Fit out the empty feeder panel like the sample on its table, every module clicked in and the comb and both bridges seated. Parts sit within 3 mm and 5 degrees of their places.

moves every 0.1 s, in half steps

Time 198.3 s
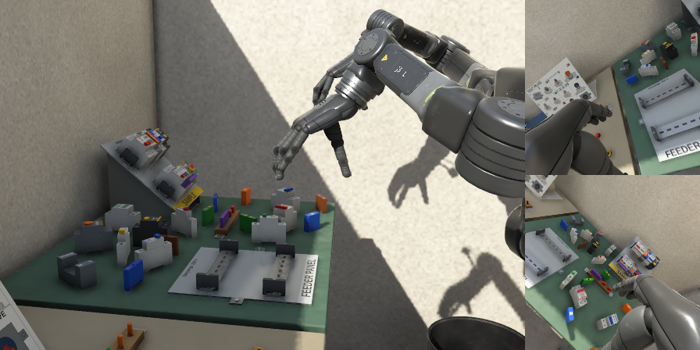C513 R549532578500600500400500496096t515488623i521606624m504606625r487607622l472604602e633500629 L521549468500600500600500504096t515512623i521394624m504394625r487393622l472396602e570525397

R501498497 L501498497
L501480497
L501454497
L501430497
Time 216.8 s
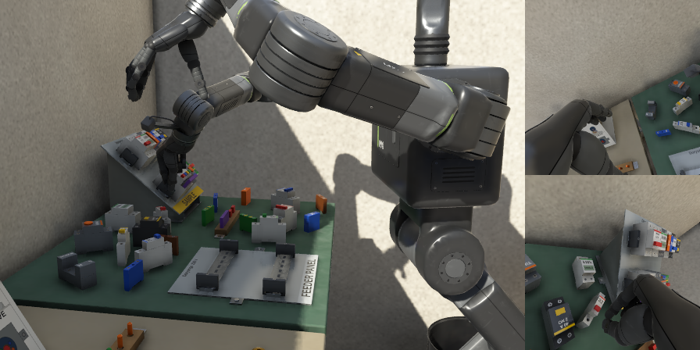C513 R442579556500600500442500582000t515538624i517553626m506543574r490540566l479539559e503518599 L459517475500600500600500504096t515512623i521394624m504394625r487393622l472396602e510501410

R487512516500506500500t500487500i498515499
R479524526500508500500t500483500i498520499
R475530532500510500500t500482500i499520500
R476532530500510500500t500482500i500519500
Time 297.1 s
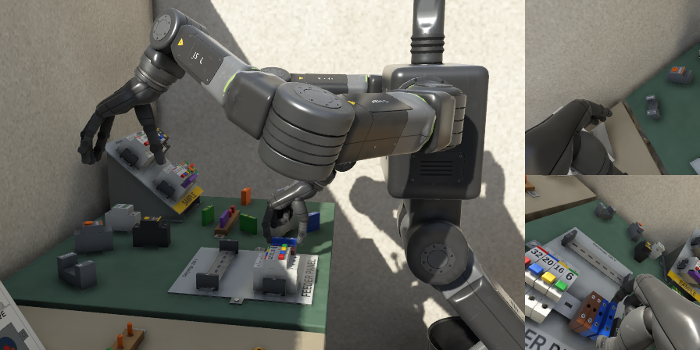C513 R512599516499600500401499515032t514515624i515579625m506545562r490543556l478542551e505522579 L442543464500600500599500484096t515512623i521394624m504394625r487393622l472396602e512521402

R501516497e498530501
R502514499e500530504
hold
R502504504
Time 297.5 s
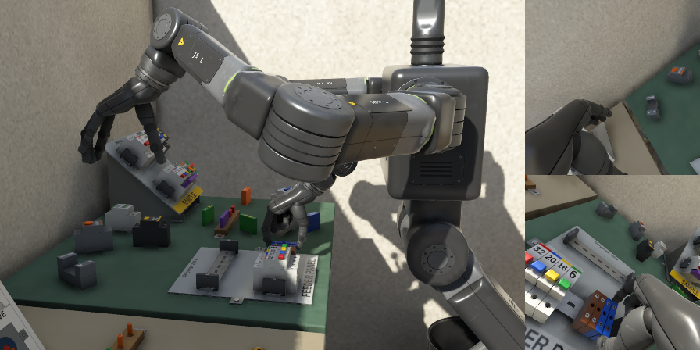C513 R512601516499600499401499515032t514515624i515579625m506545562r490543556l478542551e505527579 L442542464500600500599500484096t515512623i521394624m504394625r487393622l472396602e512522402

hold
hold
R501500502500502500500t501511499i502489499
R502498504500504500500t500504500i500496500
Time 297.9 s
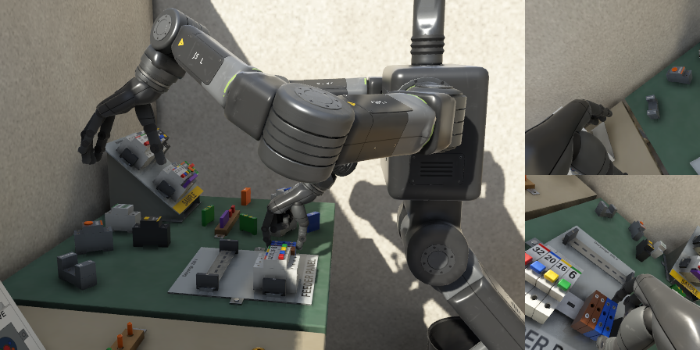C513 R512601516499600499401499516032t514515624i515579625m506545562r490543556l478542551e505527579 L442543464500600500599500484096t515512623i521394624m504394625r487393622l472396602e512522402

Rt500499500i500501500
Rt500499500
R503500501t500498500i500502500
R503496501t500498500i500502500
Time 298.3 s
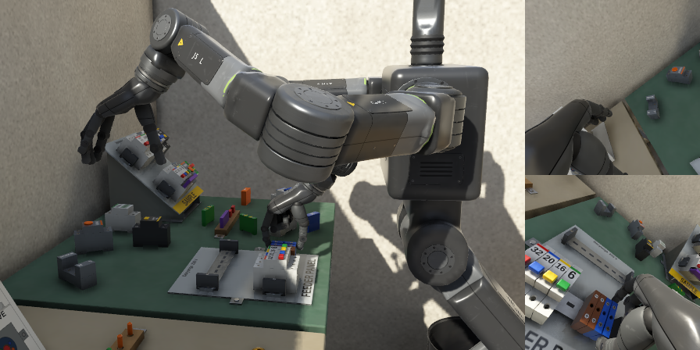C513 R512601516499600500401499517036t514512624i515581625m506545562r490543556l478542551e505527579 L442543464500600500599500484096t515512623i521394624m504394625r487393622l472396602e512522402

R503476501t500496500i500504500
R504458500m500499502r500499502l500499501
R519464498t501498500m500499506r500499504l500499503
R537480495500498500500r500498507l500499504e498512486
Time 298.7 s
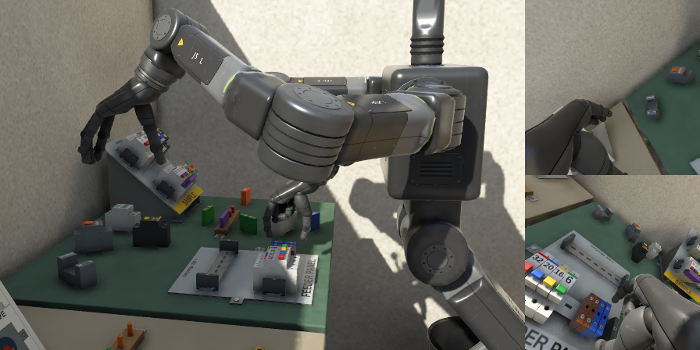C513 R514595515499600499401499517040t514509624i515584625m506544566r490542558l478541553e505525579 L442543464500600500599500484096t515512623i521394624m504394625r487393622l472396602e512522402

R547492493m500500506l501498506e498540481
R543498493501498497500m500500506r500500503e501552482
R529508496m500499505r500500502l501500502e502548490
R513514499r500500502l500500502e504538498
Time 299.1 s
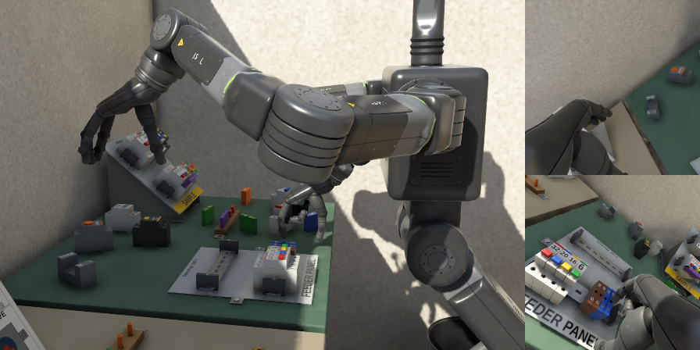C513 R521595514500600500401500516040t515509624i515584625m506544573r490541563l478540557e506534576 L442543464500600500599500484096t515512623i521394624m504394625r487393622l472396602e512522402

R503518501r500500502e505532502
R501518502m500500501r500500502e504530505
R501518502e506530504
R503524503l501499501e507532506
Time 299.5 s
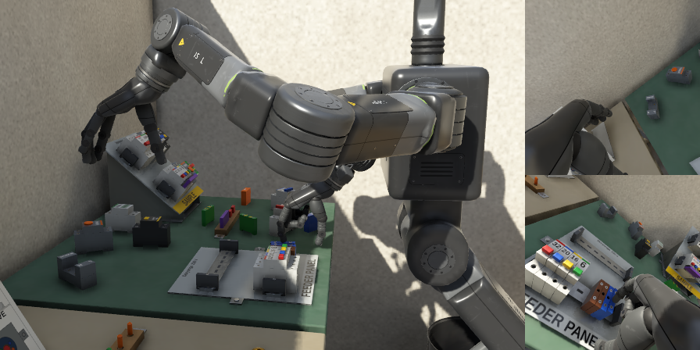C513 R521597514498600500401498516040t515509624i514585625m506543574r490540566l478540559e507540576 L442542464500600500599500484096t515512623i521394624m504394625r487393622l472396602e512522402

R503530503
R503536503i502499501
hold
Ri503501502
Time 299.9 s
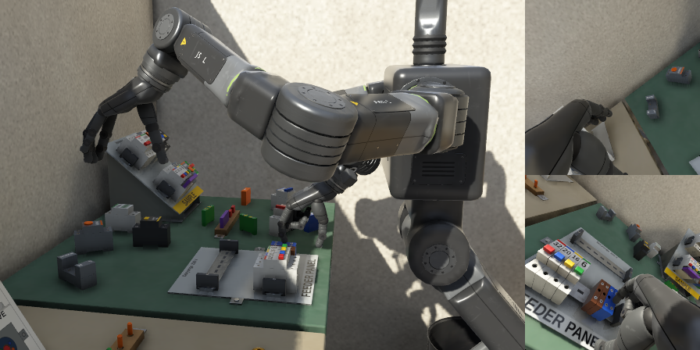C513 R521598513495600500401495516040t515509624i513583624m506543574r490540566l479539560e507542576 L443542464500600500599500484096t515512623i521394624m504394625r487393622l472396602e512522402

R502532506
Ri504501502
Ri504501502
R502526504t500496500i504507502
R502514504t500495500i505509502
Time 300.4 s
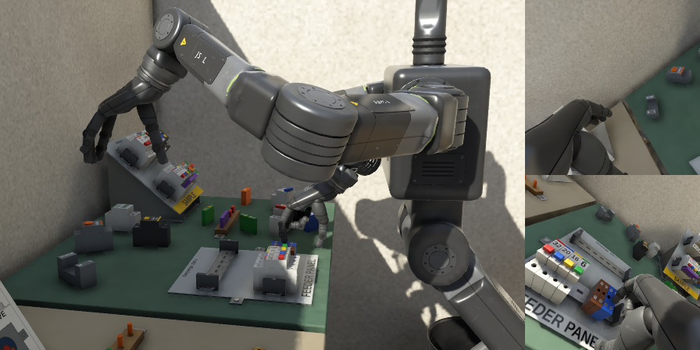C513 R521598514494600501401494516040t515508624i514584625m506543574r490540566l479539560e507542575 L443542464500600500599500484096t515512623i521394624m504394625r487393622l472396602e512522402

R500500504i505510502
R497488503i505510501
R489476511497502493500i503511500e496470521
R481468528498508496500i501508499e492436527
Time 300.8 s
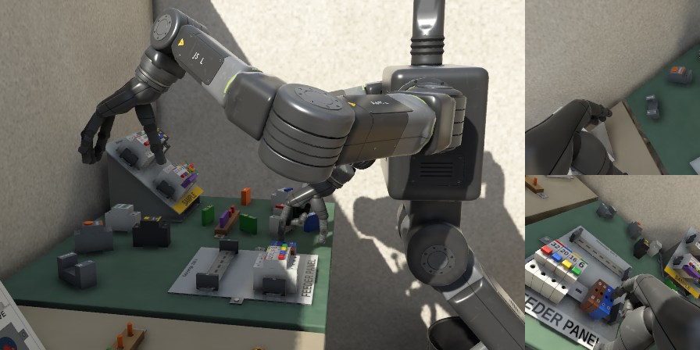C513 R521595515499600500401499517049t515504624i519594627m506543574r490540566l479539560e507539577 L442543464500600500599500484096t515512623i521394624m504394625r487393622l472396602e512522402

R471474556499518498500i497498499e496422547
R455488584499528498500i496495499e508442581
R444498604499534498500e521468606
R442502609500534500500e528458601
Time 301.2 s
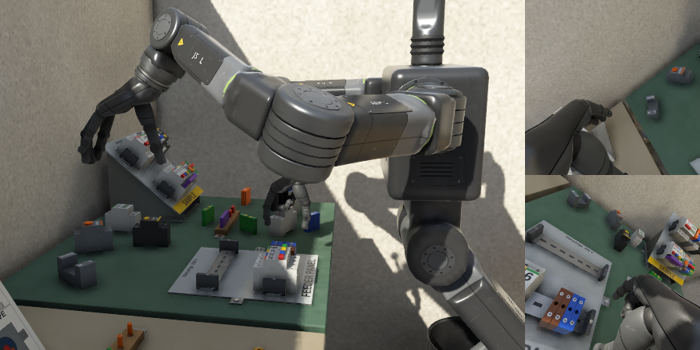C513 R512593530500600500406500534048t515504624i515590626m506543574r490540566l479539560e508528593 L442542464500600500599500484096t515512623i521394624m504394625r487393622l472396602e512522402

R439502608500534500500e535458594
R441502606500536500500e541470591
R442504605500534500500e546484587
R444502604501534502500
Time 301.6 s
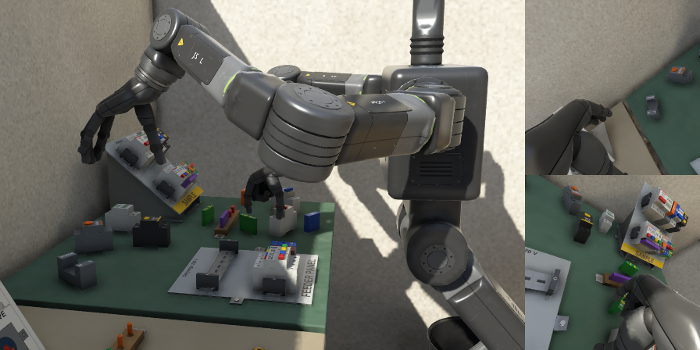C513 R499594552501600499417501556048t515504624i515590626m506543574r490540566l479539560e517521613 L442543464500600500599500484096t515512623i521394624m504394625r487393622l472396602e512522402

R451508590501528502500
R466518564501520502500
R481518538502512499500
R494508516500506500500
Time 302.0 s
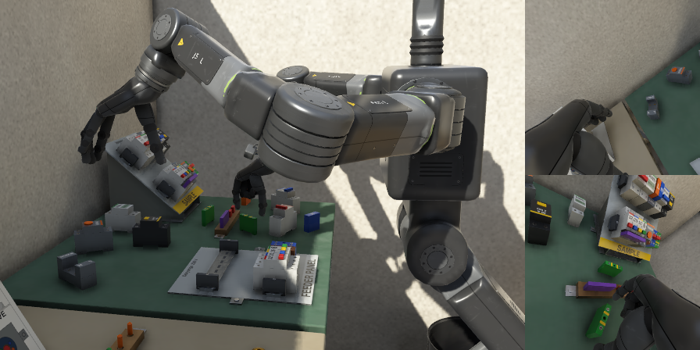C513 R491597567500600500427501569048t515504624i515590626m506543574r490540566l479539560e523522622 L442543464500600500599500484096t515512623i521394624m504394625r487393622l472396602e512522402

hold
hold
hold
hold
hold
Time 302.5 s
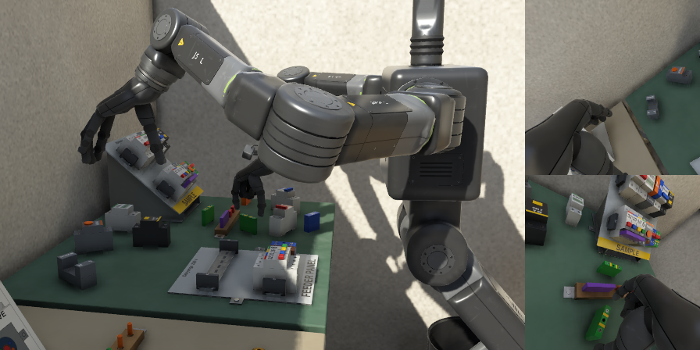C513 R491597567500600499428501569048t515504624i515590626m506543574r490540566l479539560e523522623 L442543464500600500599500484096t515512623i521394624m504394625r487393622l472396602e512522402

R502510499t500505500i500496500
R502522499503500501500
R503524501t500505500i500496500
R501520502t500504500i500496500
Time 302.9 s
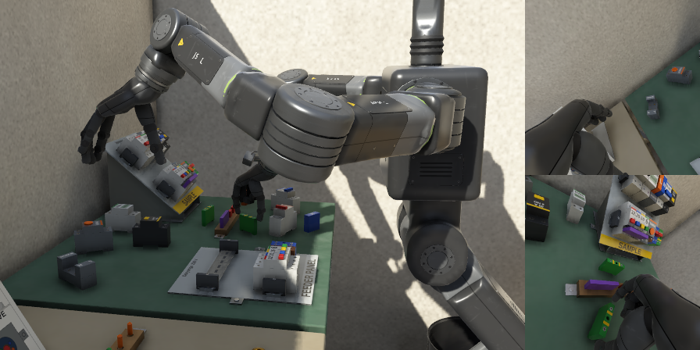C513 R491600567500600501428499569041t515509624i515586626m506543574r490540566l479539560e522525621 L442543464500600500599500484096t515512623i521394624m504394625r487393622l472396602e512522402

R501512502t500504500i500496500
R503508501t500504500i500496500
Rt500503500i500495500
Rt500503500i500495500
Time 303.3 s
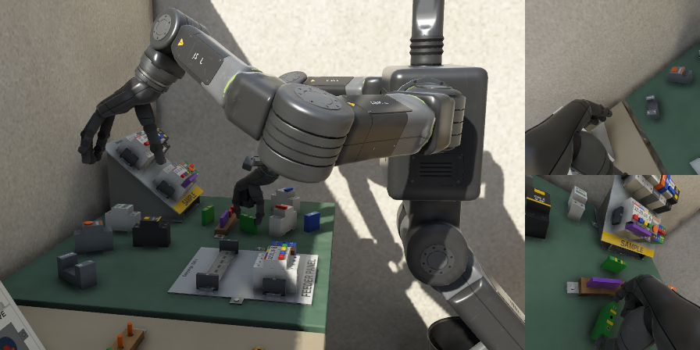C513 R491603567500600501428499569034t515513624i515581626m506543574r490540566l479539560e522526621 L442543464500600500599500484096t515512623i521394624m504394625r487393622l472396602e512522402

Rt500503500i500495500
Rt500502500i500498500
Rt501508499i501493499m500500498r500500498l500501498
R501494502t501513498i501487498m500500497r500500497l501500497e499492498
R503468501t501514498i501486498m500500497l501500497e502472504
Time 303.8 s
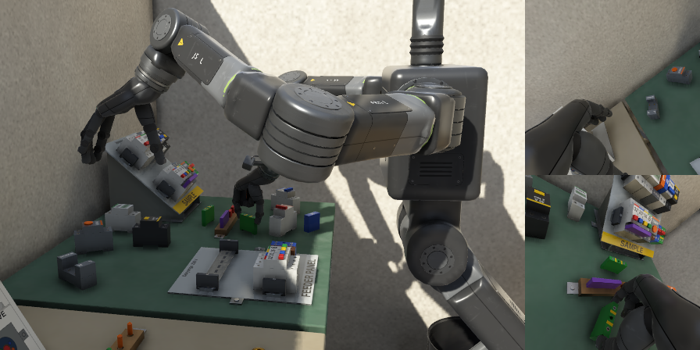C513 R491602567500600501428499569032t515514624i515578625m506543572r490540564l479539558e522526621 L442542464500600500599500484096t515512623i521394624m504394625r487393622l472396602e512522402

R506440493500498500500t501516498i502485498m500500497r500500497l501500497
R516432467500488500500m500500497r500500497
R531440435500476500500m500500497l500500498
R544456405500466500500t501515498i501484498m500500497r500500497l500500498e462480442
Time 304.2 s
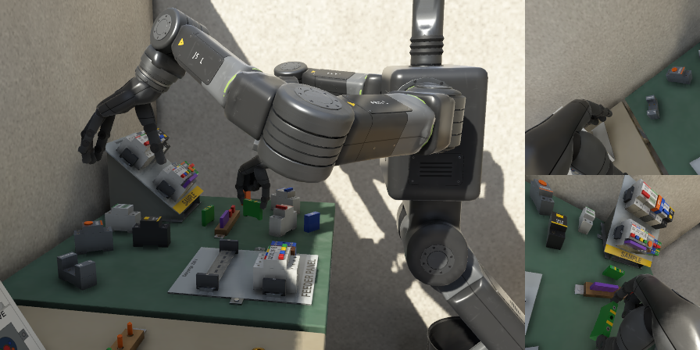C513 R495589558500600501420499560031t515515624i516579625m506544568r490540561l479539555e520519618 L442542464500600500599500484096t515512623i521394624m504394625r487393622l472396602e512522402

R552470387499460498500e453484416
R555478379499456498500m500500497r500501497l500501498e452486407
R556480381500456500500e456492401
R554484388500458500500m500500497r500501498l500501498e464496400
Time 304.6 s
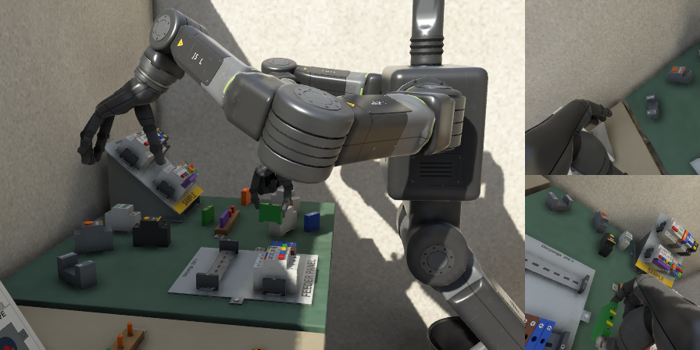C513 R506585532500600501406499533031t515515624i515578626m506544565r490541558l479540552e510516599 L442543464500600500599500484096t515512623i521394624m504394625r487393622l472396602e512522402

R549492401500462500500e474500407
R535512429497472499500
R522534460497484499500m500501499r499501499l500501499
R509528485
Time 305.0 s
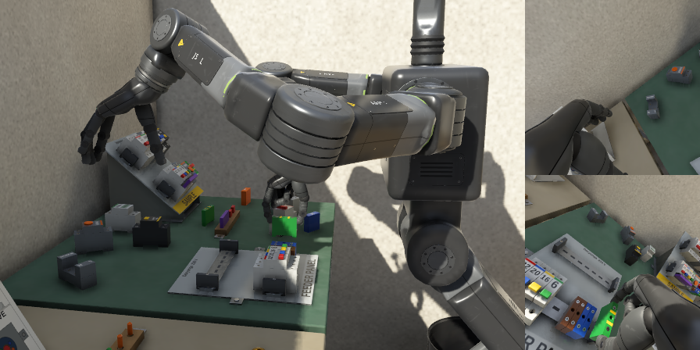C513 R512589519500600501401500516032t515515624i515578626m506544563r490542556l478541551e506518584 L442543464500600500599500484096t515512623i521394624m504394625r487393622l472396602e512522402

hold
R501500502500500500500
hold
hold
R503500503498500501500
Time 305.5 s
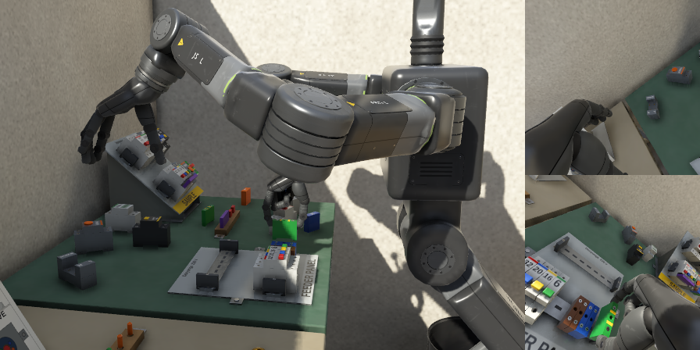C513 R512589519500600501401500516032t515515624i515578626m506545563r490542556l478542551e506519583 L442543464500600500599500484096t515512623i521394624m504394625r487393622l472396602e512522402

R504506505
R504518505
R502530504
R501536502
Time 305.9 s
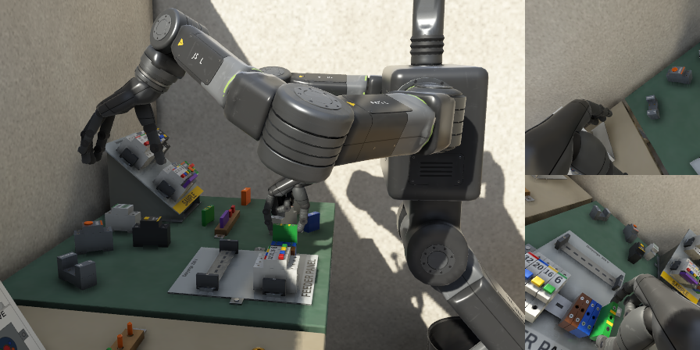C513 R512593519500600500401500516032t515515624i515578626m506545563r490542556l478542551e506522584 L442543464500600500599500484096t515512623i521394624m504394625r487393622l472396602e512522402

R503536501e498518490
R502528499
R501520497
R501516497
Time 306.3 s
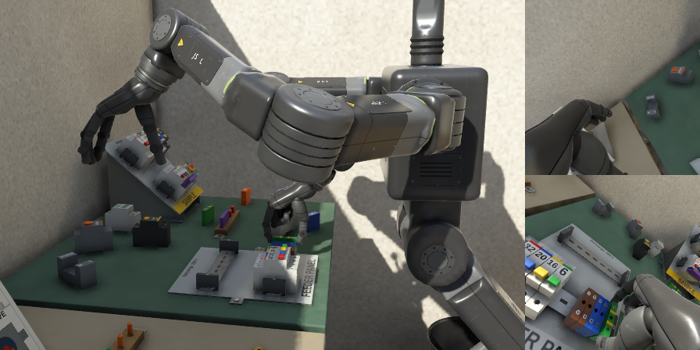C513 R512600519500600500401500516032t515515624i515578626m506545563r490542556l478542551e506526582 L442543464500600500599500484096t515512623i521394624m504394625r487393622l472396602e512522402

R503514501
R503508501
hold
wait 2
R503500503t501508499i501492499
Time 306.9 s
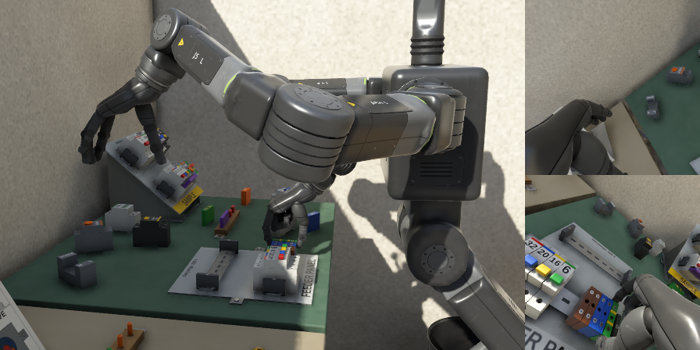C513 R512601518500600500401500516032t515515624i515578625m506545563r490542556l478542551e506527581 L442543464500600500599500484096t515512623i521394624m504394625r487393622l472396602e512522402

R503498503t500501500i500500501
Rt500499500i500501500
Rt500498500i500501500
Rt500498500i500501499
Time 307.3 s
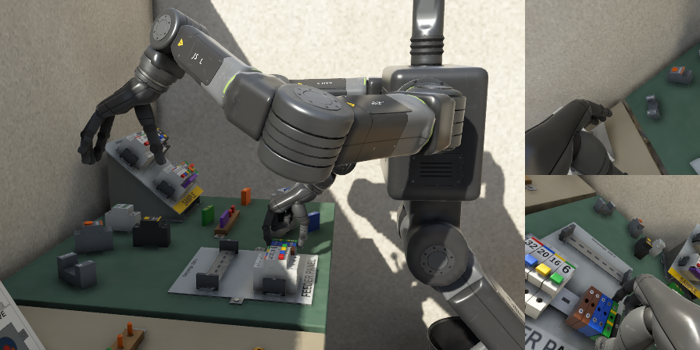C513 R512601518500600500401500516035t515513624i515581626m506545563r490542556l478542551e506527582 L442543464500600500599500484096t515512623i521394624m504394625r487393622l472396602e512522402

R501494502t500497500i500502500
R501476502t500496500i500504500m500499504r500500503l500499503
R505458502t500497500m500498507r500499504
R521464498t500499500m500499508r500498507l501498506
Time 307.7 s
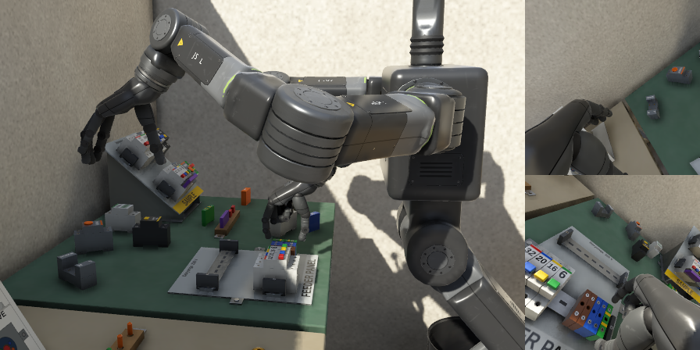C513 R513596518500600500401500516039t515509624i515584626m506543568r490541559l478540553e506525582 L442543464500600500599500484096t515512623i521394624m504394625r487393622l472396602e512522402

R537480495m500500506l501500504
R547492493m500501504r500500504l500500503
R545498494r500500502l500500502
R529506496m500500502r500500502e500532480
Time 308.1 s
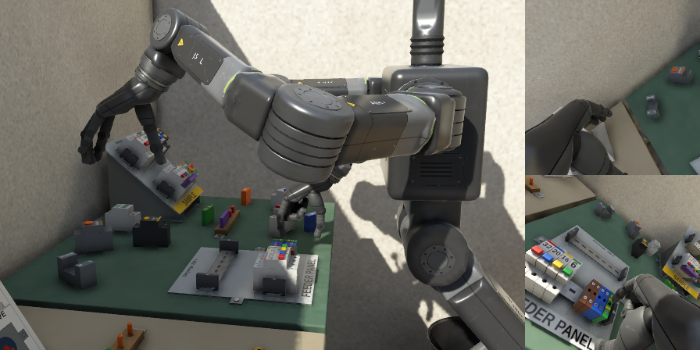C513 R521595517500600500401500516040t515509624i515585626m506544573r490540564l478540558e505526577 L442543464500600500599500484096t515512623i521394624m504394625r487393622l472396602e512522402

R511514500e502540499
R503518503l501500501e502534506
R502518504r500500501e505532502
R503520501i500499500e503532503
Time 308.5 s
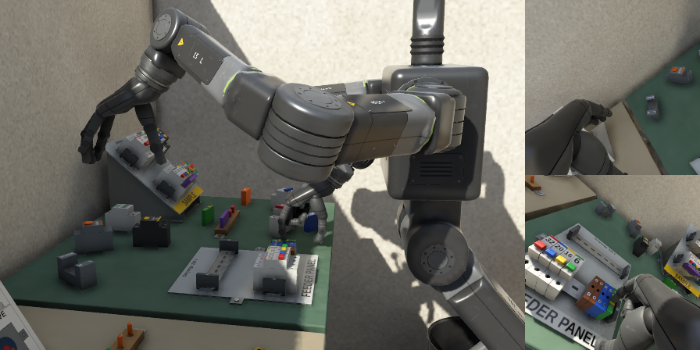C513 R521597517499600499401499516040t515509624i514586625m506543574r490540566l479540559e506533577 L442542464500600500599500484096t515512623i521394624m504394625r487393622l472396602e512522402

R503526503l500499501e504532505
R503532503e504530505
R504538505
Ri502498501
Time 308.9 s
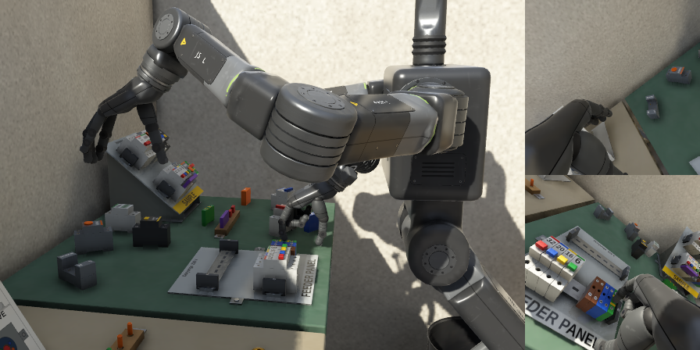C513 R521598516494600499401494516040t515509624i513585624m506543574r490540566l478539560e506537577 L443542464500600500599500484096t515512623i521394624m504394625r487393622l472396602e512522402

R502536506
Ri503497502
R496500502500500500500t500501500i503496502
hold
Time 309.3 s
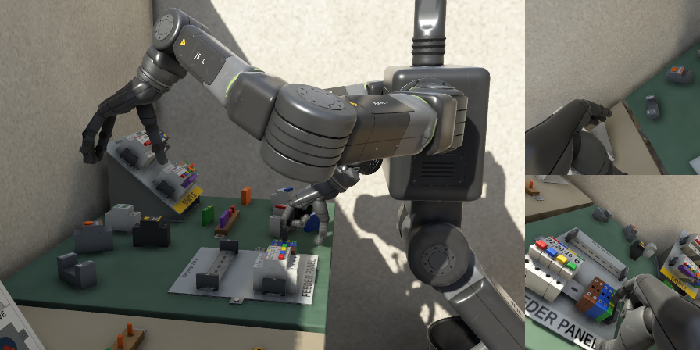C513 R521598516490600500402491516038t515510624i516583626m506543574r490540566l478539560e506537575 L442543464500600500599500484096t515512623i521394624m504394625r487393622l472396602e512522402

hold
Ri499501500
L503498503
Ri499503500
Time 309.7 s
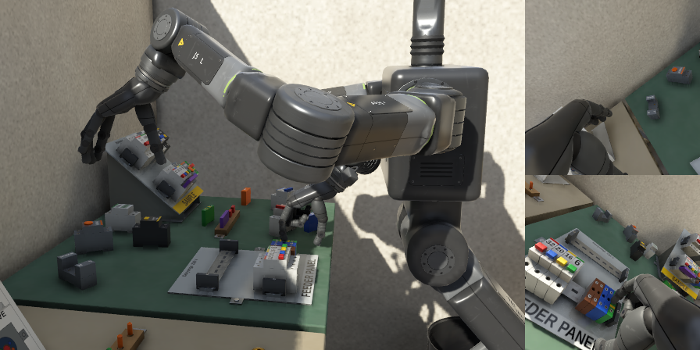C513 R521598516492600499402492516037t515510624i516582626m506543574r490540566l478539560e506537576 L442543464500600500599500484096t515512623i521394624m504394625r487393622l472396602e512522402

R502498504t500494500i499508499
R500488504t500493500i499510499e502506510
R493470509499506498500i499509499e498484512
R486452519499514498500i500502500e493444514
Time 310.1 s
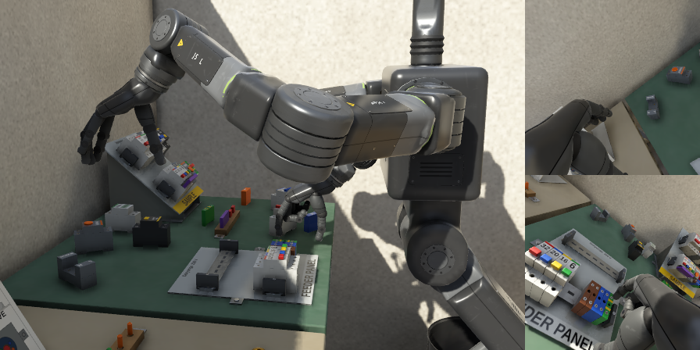C513 R520594517494600499402494519049t515504624i515592625m506543574r490540566l478539560e506536577 L442543464500600500599500484096t515512623i521394624m504394625r487393622l472396602e512522402

R469454539501528497500e496418521
R449472563501546497500i500498500e502412540
R434488580501558497500i500499500e509436557
R429494584499562498500e514472564
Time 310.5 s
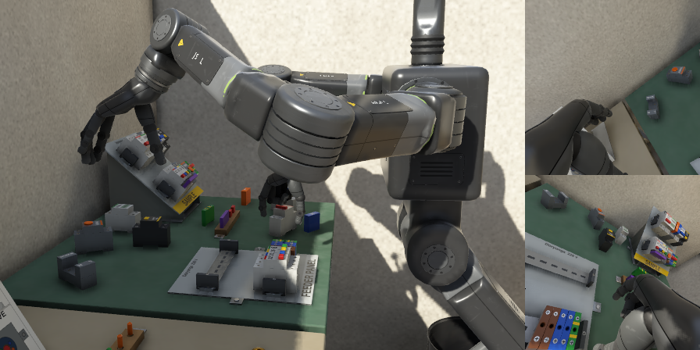C513 R508589531496600502414496551049t515503624i515590625m506543574r490540566l478539560e506520585 L442543464500600500599500484096t515512623i521394624m504394625r487393622l472396602e512522402

R431498584499562498500e515494565
R433498583501562497500e515482557
R433496583501562497500e516454539
R431496584499560498500e518452532
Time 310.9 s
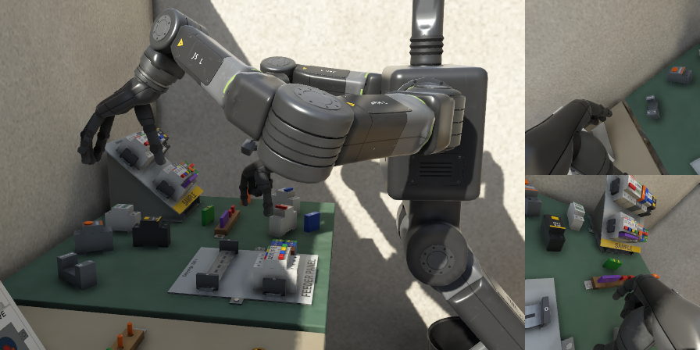C513 R494589548499600503445497583049t515503624i515590625m506543574r490540566l478539560e510515597 L442543464500600500599500484096t515512623i521394624m504394625r487393622l472396602e512522402

R432496581500560500500e516482537
R433496583499560498500e513484525
R434498585499562498500e510486518
R431494584500560500500e505498513
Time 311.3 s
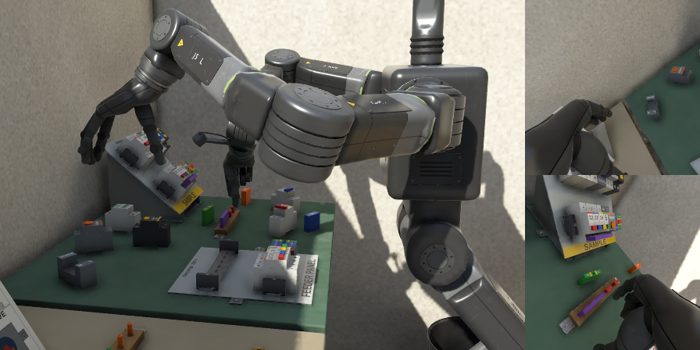C513 R479589565501600502486498599049t515503624i515590625m506543574r490540566l478539560e513511603 L442543464500600500599500484096t515512623i521394624m504394625r487393622l472396602e512522402

R431496584500560500500e504516516
R433496583498560501500e501516508
R444506572498554501500
R457528557500542500500
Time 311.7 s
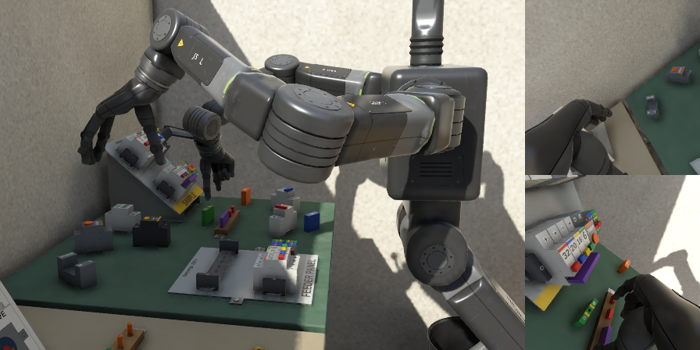C513 R466590581503600500527500596049t515503624i515590625m506543574r490540566l478539560e513514605 L442543464500600500599500484096t515512623i521394624m504394625r487393622l472396602e512522402

R472540536501526502500
R489550515
R500540504501502502500
hold
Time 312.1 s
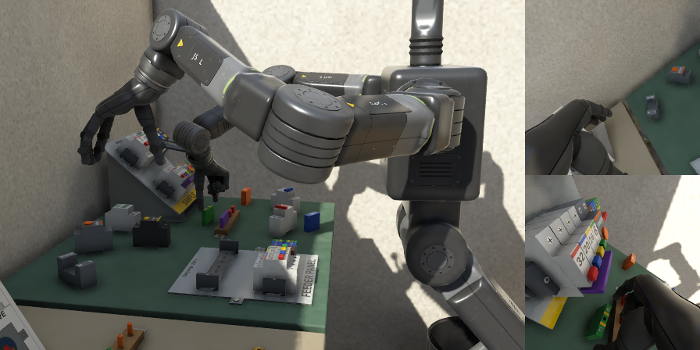C513 R463599584502600500535499594049t515503624i515590625m506543574r490540566l478539560e512521603 L442543464500600500599500484096t515512623i521394624m504394625r487393622l472396602e512522402

L503496503
R503498501
hold
hold
R501502502499502503500
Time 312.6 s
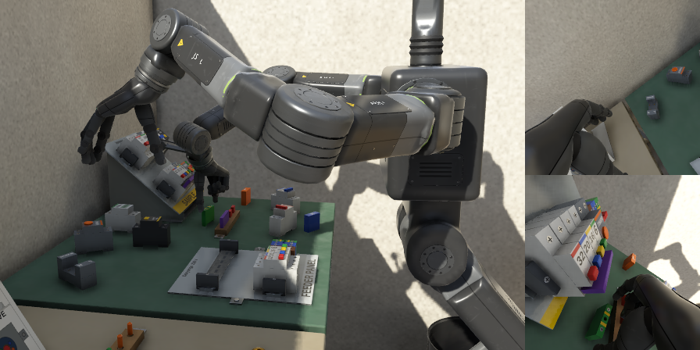C513 R463599584502600500535499594049t515503624i515590625m506543574r490540566l478539560e512522603 L442543464500600500599500484096t515512623i521394624m504394625r487393622l472396602e512522402

R501506502
R503514501499500503500
R503516501
R503512503
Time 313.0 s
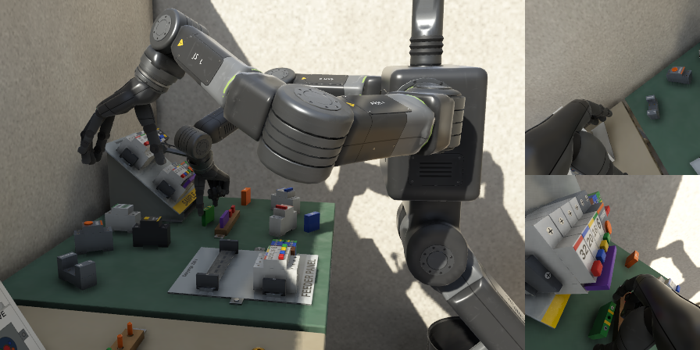C513 R463602584500600500535500594049t515503624i515590625m506543574r490540566l478539560e512523603 L442543464500600500599500484096t515512623i521394624m504394625r487393622l472396602e512522402

hold
hold
Rt500501500i500498500
R503500501t500506500i500493500
R500502500
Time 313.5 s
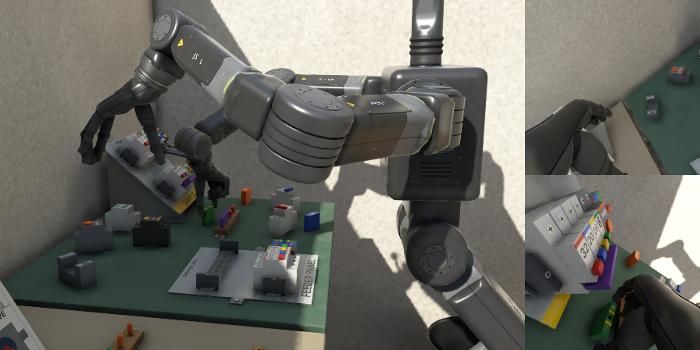C513 R463602584500600500535500594043t515506624i515586625m506543574r490540566l478539560e512524603 L442543464500600500599500484096t515512623i521394624m504394625r487393622l472396602e512522402

Rt500505500i500493500
Rt500505500i500494500
Ri500494500
Rt500504500i500495500
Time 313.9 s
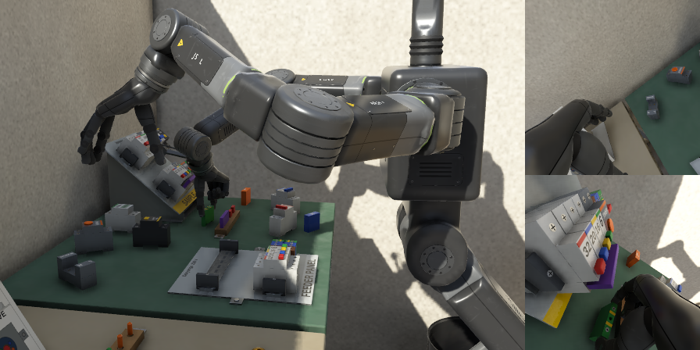C513 R463603584500600500535500594034t515512624i515579625m506543574r490540566l478539560e511524603 L442543464500600500599500484096t515512623i521394624m504394625r487393622l472396602e512522402

Rt500504500i500495500
Rt501503500i501497500
Rt501508499i501492499m500500497r500501498l501501498
Rt501514498i502487498r500500497
Ri501487498m500500497l501500497
R503494501t500515499i501485498m500500497r500500497l501500497
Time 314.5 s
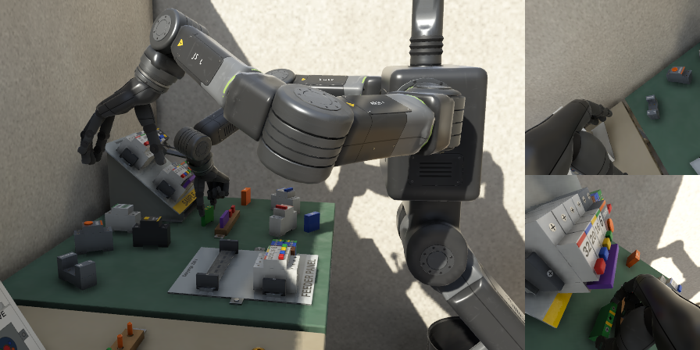C513 R463603584500600500535500594032t515514624i515577625m506543571r490540564l479539558e511524603 L442543464500600500599500484096t515512623i521394624m504394625r487393622l472396602e512522402

R503470501m500500497r500500497
R503442501501500502500m500500497r500500497l500500498e505462507
R507422497501496502500t501515498m500500497r500500497l500500498e508448509
R515418489500488500500
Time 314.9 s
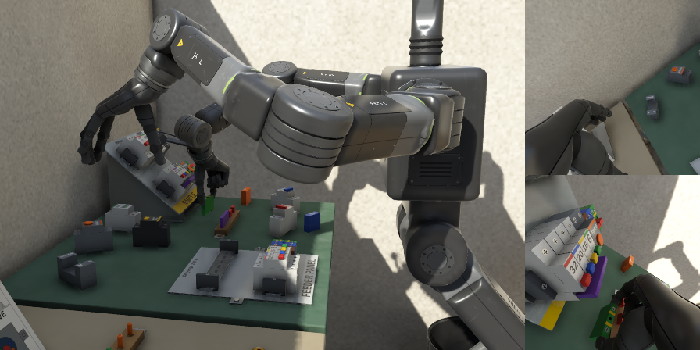C513 R463593584499600500534500594032t515513624i515577625m506543567r490540560l479539555e513517605 L442543464500600500599500484096t515512623i521394624m504394625r487393622l472396602e512522402

R531436465500470500500m500500497r500501497l500501498
R549462442500454500500
R559482429500444500500
R561490429499440498500i502485498m500501498r500501498l500501498
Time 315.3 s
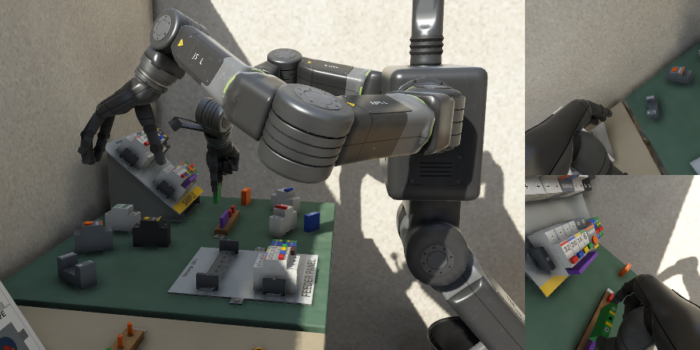C513 R472583573499600500505500600032t515514624i515577625m507543565r490541558l478540553e515510607 L442543464500600500599500484096t515512623i521394624m504394625r487393622l472396602e512522402

R561496429499440498500e499480487
R560496427500440500500e497476484
R561496429500440500500m500501499r500502499l500501500e495480478
R560494427500440500500
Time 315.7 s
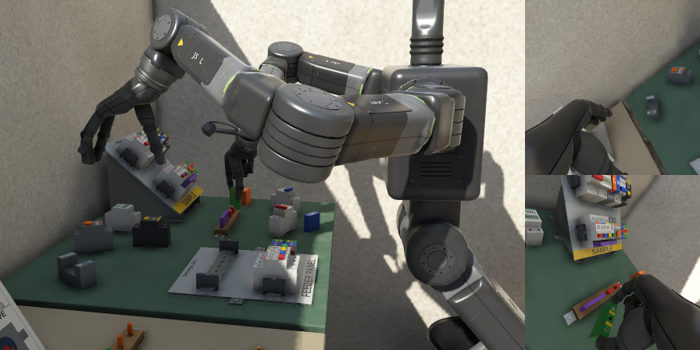C513 R484583558499600500462500592032t515514624i515577625m506545563r490542556l478542551e514505604 L442543464500600500599500484096t515512623i521394624m504394625r487393622l472396602e512522402

R561496429500440500500
R562496426499438498500
R561496429499440498500
R561496429500440500500e490484456
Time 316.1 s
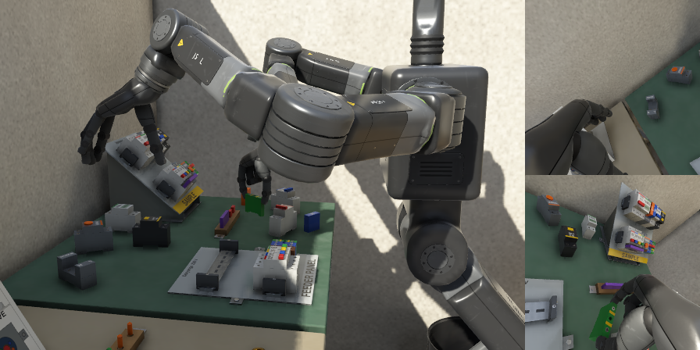C513 R496582542500600500426500567033t515514624i515577625m506545562r490543556l478542551e512503597 L442543464500600500599500484096t515512623i521394624m504394625r487393622l472396602e512522402

R561496429500440500500
R559496429500442500500
R555502435499446498500
R548510445499452498500
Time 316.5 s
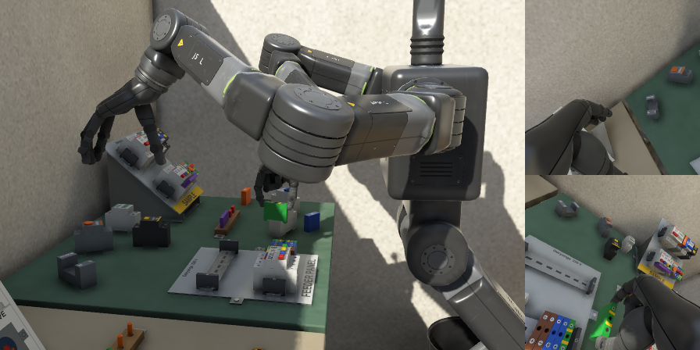C513 R508582527500600501405499531033t515514624i515577625m506545562r490543556l478542551e510501587 L442543464500600500599500484096t515512623i521394624m504394625r487393622l472396602e512522402

R533528464498470501500
R516542482498486501500
R507532495
Re499502492
